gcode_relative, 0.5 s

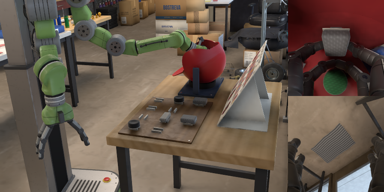R 261 -550 95, 0 0 -100, 78 63 0, 126, tips 18 -74 147, 18 74 147, -18 74 147, -18 -74 147. L 734 336 109, 74 31 -59, 62 -67 42, 37, tips 19 26 146, 18 -27 146, -18 -5 140, -18 5 140. Base. Camera 728 -1447 629, -20 91 -36, 98 19 -6

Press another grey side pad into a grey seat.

T1 G91 G1 X-0.3 Y-0.2 Z0.0
T2 G91 G1 X1.2 Y1.0 Z0.3 A0.1 B-0.1 C0.1 S38.5
T2 M100 (thumb) 0.2 34.2 14.7
T2 M100 (index) 0.0 -48.4 24.3
T2 M100 (middle) 0.0 -23.1 13.3
T2 M100 (ring) 0.0 23.2 13.5
M100 (base) -0.4 -0.2 0.0
